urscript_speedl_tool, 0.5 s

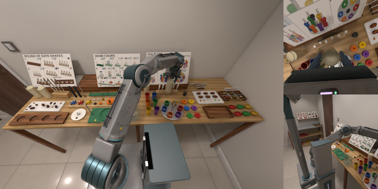R 244 518 654, 8 97 24, 96 -1 -28, 59. Base. Head -95 47. Camera 736, 0 73 69, 100 0 0

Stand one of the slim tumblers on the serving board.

speedl(in_tool([-0.053, -0.180, -0.211, 0.00, 0.00, 0.00]), a=5)
rq_move(132)
set_base([0.000, 0.000, 0.000])
set_head([0.00, 0.00])
